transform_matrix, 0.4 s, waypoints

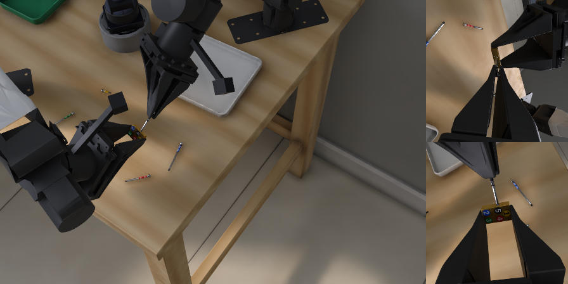R 300 -39 889, -36 63 -69, 90 43 -7, 30. L 287 2 921, 28 -67 -69, -5 -73 68, 5. Camera 826 -34 1676, -51 12 -85, 28 96 -3
right matrix: -0.257 0.898 -0.357 0.300 0.647 0.435 0.627 -0.039 0.718 -0.070 -0.692 0.889; gripper: 0.030
left matrix: 0.958 -0.047 0.282 0.287 0.160 -0.728 -0.666 0.002 0.237 0.684 -0.690 0.921; gripper: 0.005

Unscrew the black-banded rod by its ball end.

right gripper: 0.020
left matrix: 0.960 -0.012 0.281 0.287 0.188 -0.717 -0.671 0.002 0.210 0.697 -0.686 0.921; gripper: 0.000
